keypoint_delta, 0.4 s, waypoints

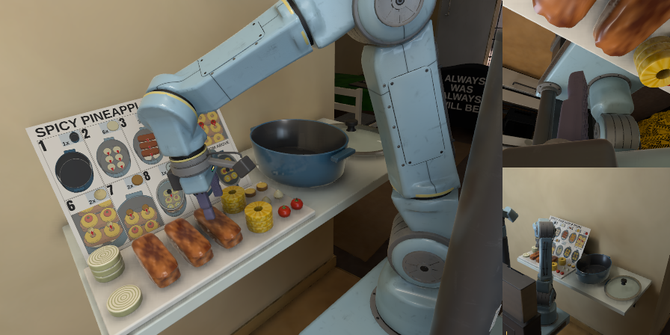R -110 316 463, 13 99 -1, 10 -1 100, 64. Camera 432, -5 46 89, 99 11 0

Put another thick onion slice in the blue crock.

R410518387473501500476503500
